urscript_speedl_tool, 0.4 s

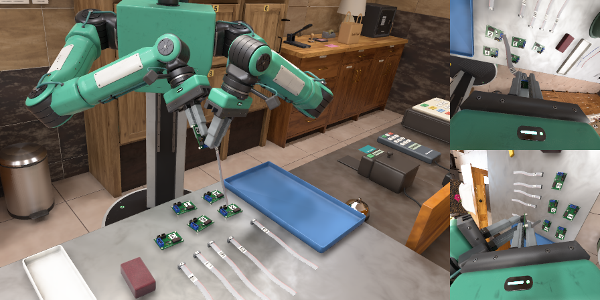R -22 367 781, 41 74 -53, -71 63 33, 6. L 8 377 759, -30 95 -11, -58 -27 -77, 16. Camera 608, 4 46 88, 100 -9 0

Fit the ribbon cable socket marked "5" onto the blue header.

speedl(in_tool([0.000, 0.000, 0.000, 0.00, 0.00, 0.00]), a=5) # right
rq_move(255) # right
speedl(in_tool([0.006, 0.002, -0.009, 0.00, 0.00, 0.00]), a=5) # left
rq_move(240) # left
